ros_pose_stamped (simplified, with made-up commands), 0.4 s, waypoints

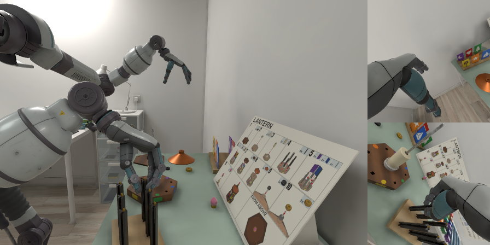R 593 -251 121, 16 -45 -88, 94 34 0, 4, tips 21 44 153, 33 69 155, 9 69 154. L 701 502 398, 0 0 -100, -100 0 0, 119, tips 21 14 152, 30 -130 154, 6 -130 154. Base. Camera 657 -726 371, 7 98 -18, 100 -7 2
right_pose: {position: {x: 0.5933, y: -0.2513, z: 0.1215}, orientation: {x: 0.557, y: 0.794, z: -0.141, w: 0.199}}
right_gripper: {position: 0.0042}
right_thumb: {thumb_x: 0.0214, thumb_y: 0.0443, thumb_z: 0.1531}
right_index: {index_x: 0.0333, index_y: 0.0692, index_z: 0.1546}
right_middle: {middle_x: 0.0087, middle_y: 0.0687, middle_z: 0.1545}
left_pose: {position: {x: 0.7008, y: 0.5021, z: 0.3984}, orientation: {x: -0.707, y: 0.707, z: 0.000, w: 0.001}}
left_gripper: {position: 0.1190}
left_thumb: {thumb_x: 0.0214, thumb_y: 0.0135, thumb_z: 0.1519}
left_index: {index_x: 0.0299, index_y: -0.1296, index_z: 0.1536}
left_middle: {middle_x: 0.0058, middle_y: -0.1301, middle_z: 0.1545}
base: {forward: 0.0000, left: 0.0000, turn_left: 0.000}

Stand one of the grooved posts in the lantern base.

right_pose: {position: {x: 0.5925, y: -0.2483, z: 0.1388}, orientation: {x: 0.536, y: 0.808, z: -0.136, w: 0.203}}
right_gripper: {position: 0.0000}
right_thumb: {thumb_x: 0.0225, thumb_y: 0.0594, thumb_z: 0.1481}
right_index: {index_x: 0.0318, index_y: 0.0617, index_z: 0.1524}
right_middle: {middle_x: 0.0081, middle_y: 0.0622, middle_z: 0.1515}
base: {forward: 0.0001, left: 0.0000, turn_left: 0.000}
